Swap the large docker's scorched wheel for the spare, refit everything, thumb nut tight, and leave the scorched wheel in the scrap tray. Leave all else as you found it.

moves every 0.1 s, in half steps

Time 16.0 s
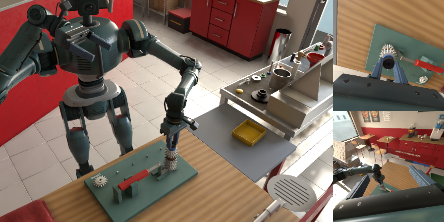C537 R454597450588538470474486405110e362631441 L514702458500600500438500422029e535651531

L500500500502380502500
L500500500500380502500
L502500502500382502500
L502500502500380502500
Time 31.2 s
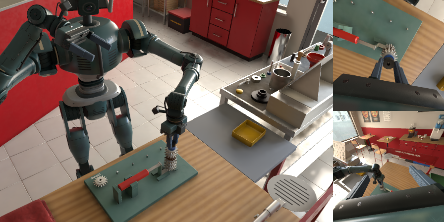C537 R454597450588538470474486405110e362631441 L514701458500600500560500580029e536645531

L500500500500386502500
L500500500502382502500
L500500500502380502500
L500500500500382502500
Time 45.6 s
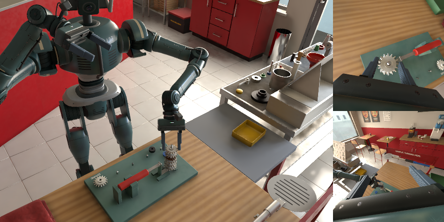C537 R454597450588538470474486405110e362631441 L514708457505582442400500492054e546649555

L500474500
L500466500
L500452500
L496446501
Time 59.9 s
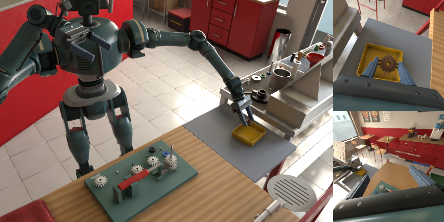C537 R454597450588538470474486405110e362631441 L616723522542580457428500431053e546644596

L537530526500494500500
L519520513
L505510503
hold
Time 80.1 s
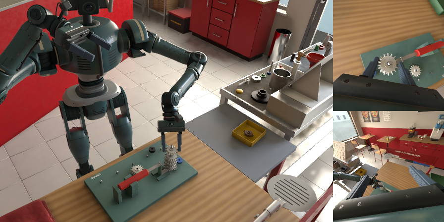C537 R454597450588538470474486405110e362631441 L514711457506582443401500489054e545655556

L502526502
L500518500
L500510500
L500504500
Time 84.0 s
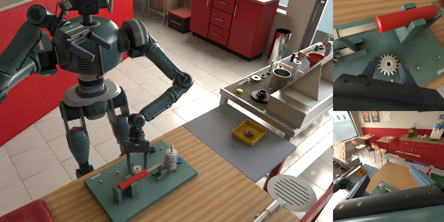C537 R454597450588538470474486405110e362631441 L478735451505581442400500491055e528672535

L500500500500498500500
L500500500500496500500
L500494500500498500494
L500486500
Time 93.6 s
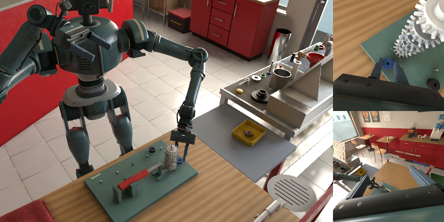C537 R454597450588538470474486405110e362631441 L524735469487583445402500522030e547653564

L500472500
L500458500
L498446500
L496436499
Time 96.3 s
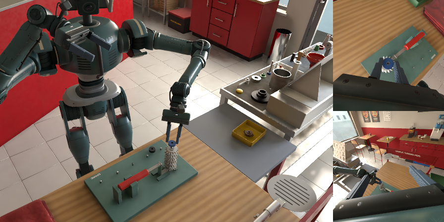C537 R454597450588538470474486405110e362631441 L514699458488583445402500521030e548640558

L500508500
L500510500
L500508500
hold
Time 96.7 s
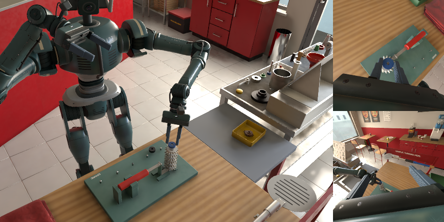C537 R454597450588538470474486405110e362631441 L514700458488583445402500521030e548641558

hold
hold
L500508500
L500518500
L500518500
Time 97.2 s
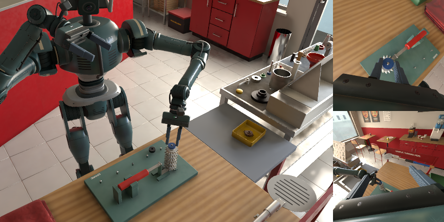C537 R454597450588538470474486405110e362631441 L514702458488583445402500521030e548642558

L500510500
hold
hold
hold
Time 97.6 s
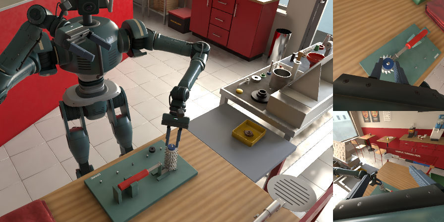C537 R454597450588538470474486405110e362631441 L514704458488582445402500521030e547643558

L500500500500500500512
L500498500
L500494500500498500500
L500488500
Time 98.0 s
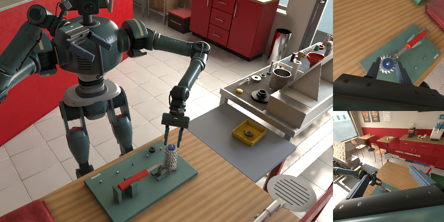C537 R454597450588538470474486405110e362631441 L514703458489583445402500520042e548642558

L500480500
L500472502500498500500
L496482509504484499500
L491496516510466500500
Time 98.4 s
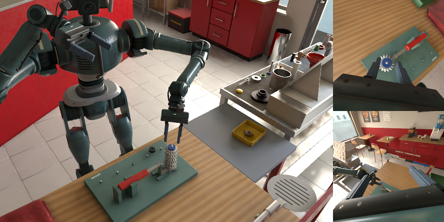C537 R454597450588538470474486405110e362631441 L513699459494584446401500512042e548641558

L484514523519444503500e491494465
L480526532523428504500e487500452
L475536539523420506500e481508442
L472540544522418508500
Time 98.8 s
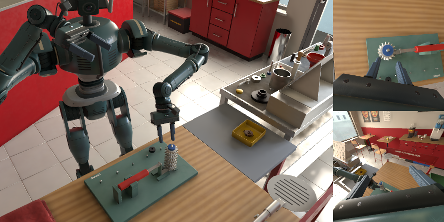C537 R454597450588538470474486405110e362631441 L509704466517591462409500459042e545641549

L466544547521418512500
L463546550519418515500
L462548548517418517500
L463548543514418520500
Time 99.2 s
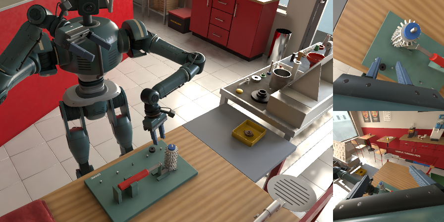C537 R454597450588538470474486405110e362631441 L501714477522597487450500414042e540648540

L465550539510418522500e486538490
L469548532506420523500
L476544523504420524500
L483538515500422522500
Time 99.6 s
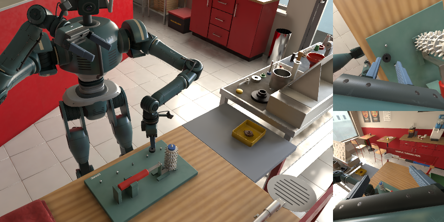C537 R454597450588538470474486405110e362631441 L494724483508600501509500400042e538657540

L491530506497436517500
L494524503498454513500
L498518500499476506500
L500514500498492502500
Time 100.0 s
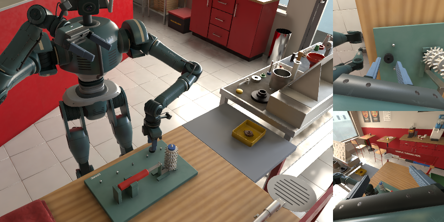C537 R454597450588538470474486405110e362631441 L493729484500600500537500407042e538662544

L500508500
L500504500
hold
L500502500
hold
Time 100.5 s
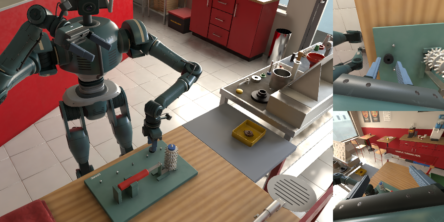C537 R454597450588538470474486405110e362631441 L493730484500600500537500407042e538663544

hold
hold
L500510500
L502520502
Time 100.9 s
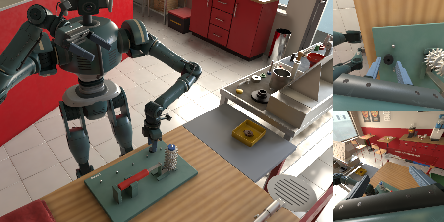C537 R454597450588538470474486405110e362631441 L493732484500600500537500407042e538663544

L502526502
L502524500
L500516498
L500508500500500500483
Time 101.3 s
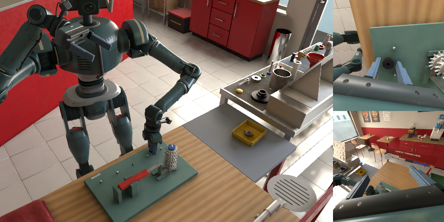C537 R454597450588538470474486405110e362631441 L493736484500600500537500407042e537665544

L500504500
L500502500500498500500
L500500500500496500500
L500498500
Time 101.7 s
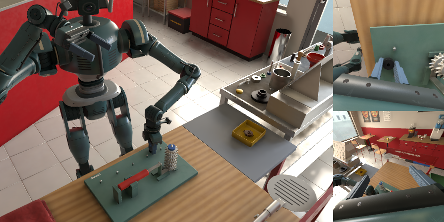C537 R454597450588538470474486405110e362631441 L493736484500600500539500408029e537665544

L500492500
L500484500500500500495
L500472500
L500460498500498500500
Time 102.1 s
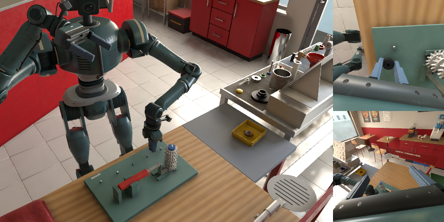C537 R454597450588538470474486405110e362631441 L493732484500600500539500408029e538664545

L504448491500492500500e509470492
L511436482500484500500e506468487
L518418468500474500500e503468483
L526404454500464502500e502460477
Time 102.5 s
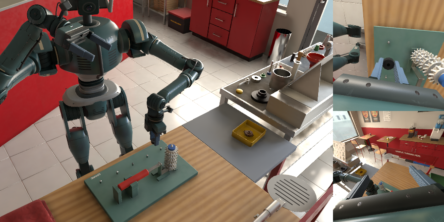C537 R454597450588538470474486405110e362631441 L497716478500600500553500415029e539658542

L531400447500462502500
L534406441500462500500
L542428429500462500500
L546458422500464500500
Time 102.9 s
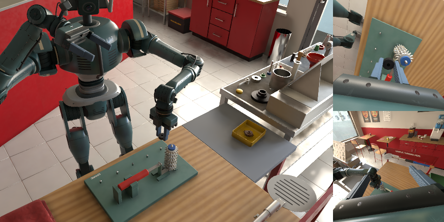C537 R454597450588538470474486405110e362631441 L505698464500600500575500434029e537649535

L540486433500470500500
L530504452500478500500
L517510470498488498500
L509508484
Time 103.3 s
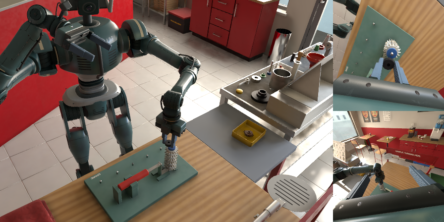C537 R454597450588538470474486405110e362631441 L510698455500600500584500445029e533647528

L505506493
L504504497
hold
hold
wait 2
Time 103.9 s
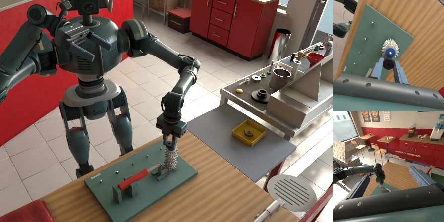C537 R454597450588538470474486405110e362631441 L511699454500600500584500445029e533648527

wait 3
L503500504
L508500509
L511500514
L511500516
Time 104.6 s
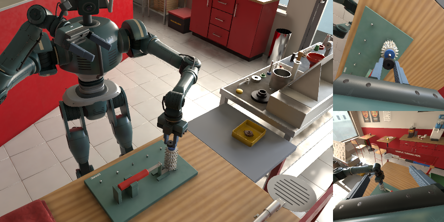C537 R454597450588538470474486405110e362631441 L513699456500600500584500445029e534648529

L509502515
L508504509
L503504504
L500504502
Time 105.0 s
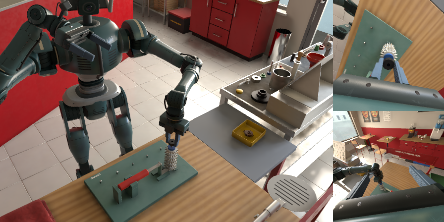C537 R454597450588538470474486405110e362631441 L514699458500600500584500445029e535648531

L500508500
L500512500
L500508500
hold
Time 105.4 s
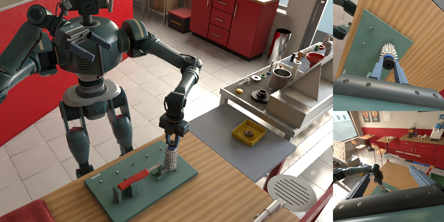C537 R454597450588538470474486405110e362631441 L514701458500600500584500445029e535649532

hold
L500502500500550500500
L500502500500598500500
L500502500500616498500
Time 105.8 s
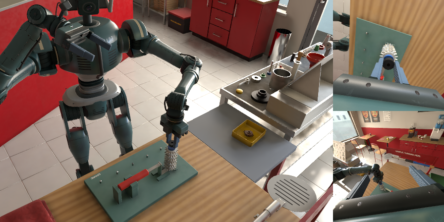C537 R454597450588537470474486405110e362631441 L514701458500600500559500419029e535648531

L500502500498618498500
L500502498498618498500
L500502498498618498500
L500502498498616498500
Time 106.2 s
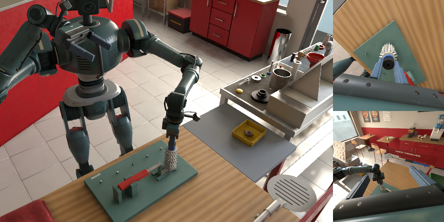C537 R454597450588538470474486405110e362631441 L514701458500600501474501403029e535647531

L500500498498618498500
L500500500496618499500
L500500498496616501500
L500500498498620500500
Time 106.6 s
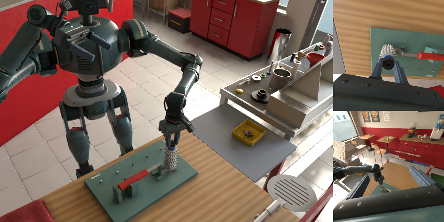C537 R454597450588538470474486405110e362631441 L514701458500600501409500459029e536646531

L500500500498618498500
L500500500496618499500
L500500500498618500500
L500500500498616498500
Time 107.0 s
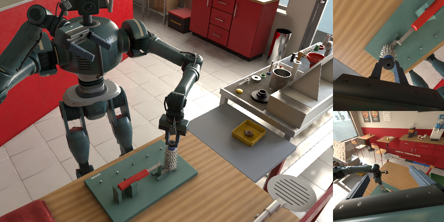C537 R454597450588538470474486405110e362631441 L514701458500600500411500545029e536645531

L500500500498616498500
L500500500498618498500e502488500
L500500498498620498500
L500500498498618498500
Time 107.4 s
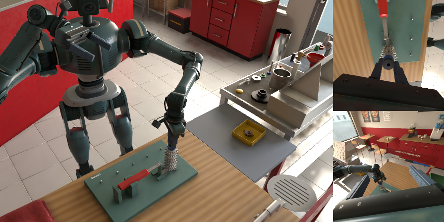C537 R454597450588538470474486405110e362631441 L514701459500600500478499598029e536643531

L500500498497618496500
L500500498495616497500
L500500498496620499500
L500500500498616498500
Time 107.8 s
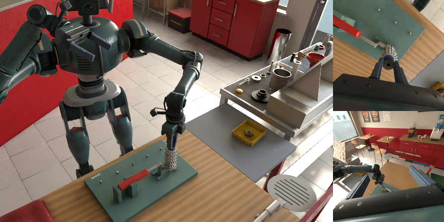C537 R454597450588538470474486405110e362631441 L514701458500600500562500578029e536643531

L500500500498618498500
L500500498498616498500
L500500498498610500500
L500500500500568500500
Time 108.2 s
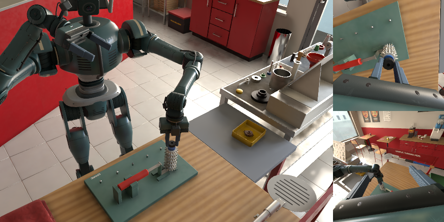C537 R454597450588538470474486405110e362631441 L514701458500600500600500504029e536642531

L500500500500524500500
hold
hold
L500500500500496500510
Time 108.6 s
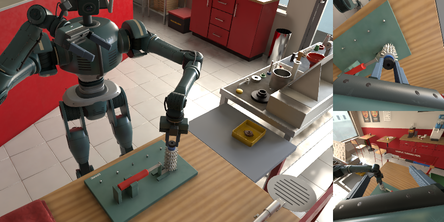C537 R454597450588538470474486405110e362631441 L514701458500600500600500493029e536642531

L500500500500482500509
L500500500500442500500
L500500500502404502500
L500500500502388502500
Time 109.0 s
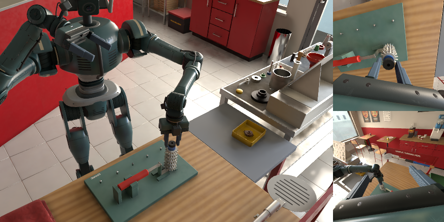C537 R454597450588538470474486405110e362631441 L514701458500600500594500533038e536642531

L500500500500382502500
L500500500500382502500
L500500500502384502500
L500500500502384502500e500494500
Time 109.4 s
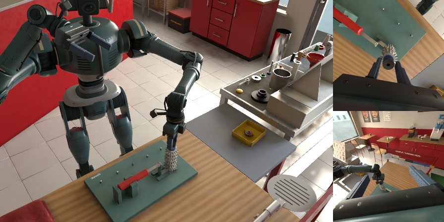C537 R454597450588538470474486405110e362631441 L514701458500600500535500594038e536643531

L500500500502382502500
L500500500500382502500
L500500500500384502500
L500500500502382502500
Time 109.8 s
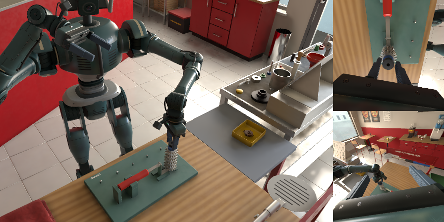C537 R454597450588538470474486405110e362631441 L514701458500600500450500586038e536643531

L500500500502382502500
L500500500502384500500
L500500500502382500500
L500500500500382502500
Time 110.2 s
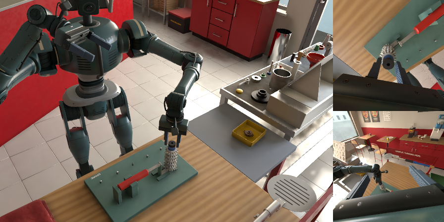C537 R454597450588538470474486405110e362631441 L514701458500600500401500515038e536644531

L500500500500382502500
L500500500502384502500
L500500500502384502500
L500500500502384502500
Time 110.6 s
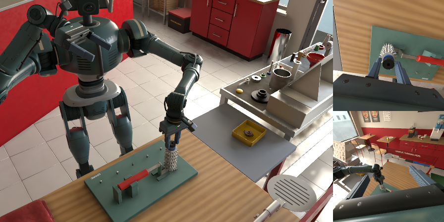C537 R454597450588538470474486405110e362631441 L514701458500600500426500433038e536645531

L500500500502384502500
L500500500502382500500
L500500500500390500487
L500500500500430500500
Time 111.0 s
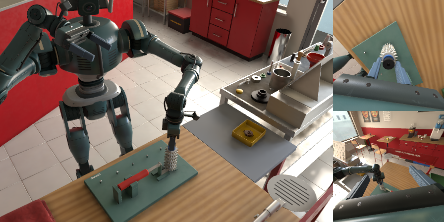C537 R454597450588538470474486405110e362631441 L514701458500600500503500400034e536647531

L500500500500482500500
L500500500500544500500
L500500500500594500500
L500500500500614498495
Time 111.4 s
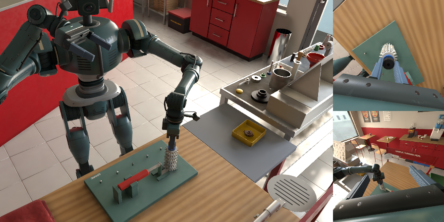C537 R454597450588538470474486405110e362631441 L514701458500600500478500402029e536647531

L500500500498618498500
L500500500498620498500
L500500500498620498500
L500500500498618498500
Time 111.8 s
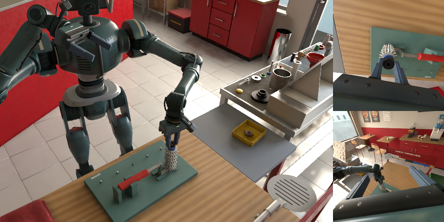C537 R454597450588538470474486405110e362631441 L514701458500600500410500456029e536645531

L500500500498618498500
L500500500498620500500
L500500498498620498500
L500500498498618498500
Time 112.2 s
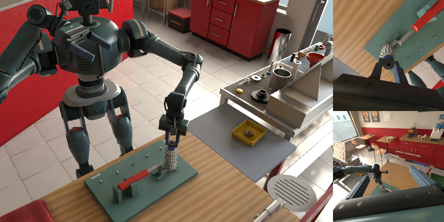C537 R454597450588538470474486405110e362631441 L514701458500600500410500543029e536645531

L500500500498618498500
L500500500498618498500
L500500498498620498500
L500500498498620498500
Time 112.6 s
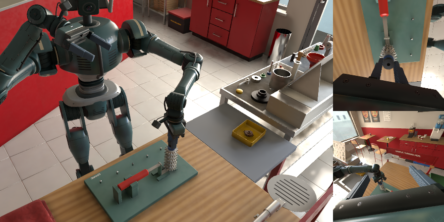C537 R454597450588538470474486405110e362631441 L514701458500600500478500597029e536644531

L500500498498618498500
L500502500498620498500
L500502500498620498500
L500500500498620500500e503490504
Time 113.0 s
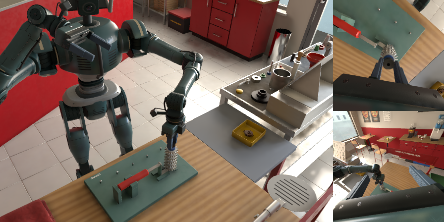C537 R454597450588538470474486405110e362631441 L514701458501600500562499578029e536643531

L500500500498618500500
L500500500498618500500
L500500500498610500500
L500500500498570500500
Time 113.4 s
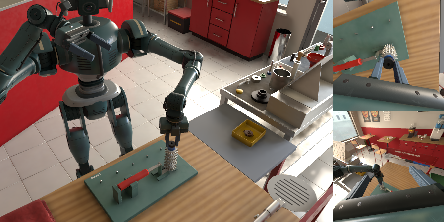C537 R454597450588538470474486405110e362631441 L514701458500600500600500503029e536642531

hold
L500500500500504500500
hold
hold
